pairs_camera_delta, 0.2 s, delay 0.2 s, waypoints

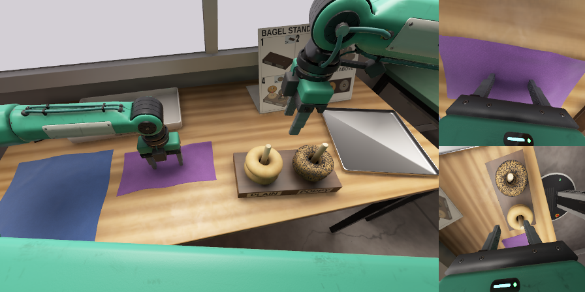R 169 -60 438, 0 61 80, -4 80 -60, 52. L -169 56 613, 1 61 79, 99 -13 9, 74. Base. Camera 538, 0 -60 -80

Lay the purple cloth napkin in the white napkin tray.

R: position x=+0 y=+0 z=+0 rotation rx=-0.9 ry=-0.2 rz=-0.1 | L: position x=+0 y=+2 z=+2 rotation rx=+0.6 ry=-0.4 rz=+0.3 | base forward=+0 left=+1 turn_left=+0.0
